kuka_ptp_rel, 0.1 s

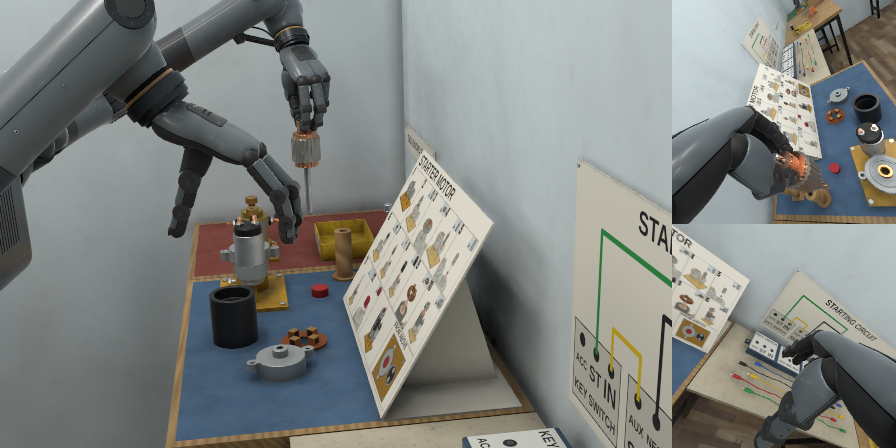R joints 57 79 -17 111 -102 96 -141, 502 -218 1186, 0 0 -100, 100 0 0, 96, tips 17 -13 122, 29 106 124, 6 107 125, -18 107 121. L joints 29 91 1 85 120 -94 -45, 506 471 1155, 0 -1 -100, -54 84 -1, 18, tips 16 -29 123, 25 -64 125, 6 -64 125, -14 -43 56. Torso joints 637. Base. Camera 675 -1080 1461, -7 95 -31, 100 6 -5

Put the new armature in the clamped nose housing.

R: PTP_REL {A1 0.39, A2 -0.05, A3 -0.01, A4 -0.09, A5 0.09, A6 0.31, A7 0.02}
L: PTP_REL {A1 -8.21, A2 -1.33, A3 9.47, A4 3.54, A5 -0.33, A6 -0.90, A7 1.30}
L: GRIP(3.3)
SET_torso({t1 -1.9})
